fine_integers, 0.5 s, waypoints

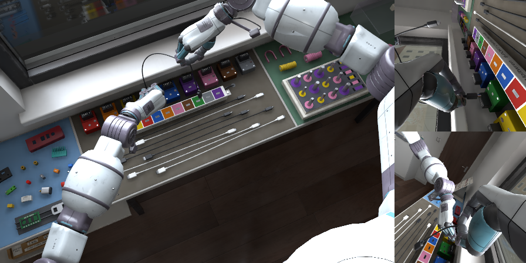R 733 -61 297, -3 33 -94, -4 94 33, 0, tips 23 49 134, 28 65 136, 9 56 79. L 786 74 117, 79 -6 -60, -3 99 -14, 0, tips 20 -48 154, 25 -65 155, 8 -55 79. Base. Camera 148 151 1299, 34 -14 -93, -39 -92 0
73296,-6108,29668,697,-30776,-5185,0,2335,4948,13393,2822,6475,13601,882,5580,7859,78586,7362,11676,-1051,22202,-1414,0,2014,-4837,15380,2515,-6452,15507,838,-5530,7913,0,0,0

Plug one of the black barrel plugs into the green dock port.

74045,-5521,28997,720,-30831,-5355,0,2613,6094,12720,3027,5368,12893,884,5622,7807,78694,7380,9653,-1049,22202,-1407,0,2169,-5698,15142,2693,-5591,15219,837,-5532,7902,-6,-19,-1
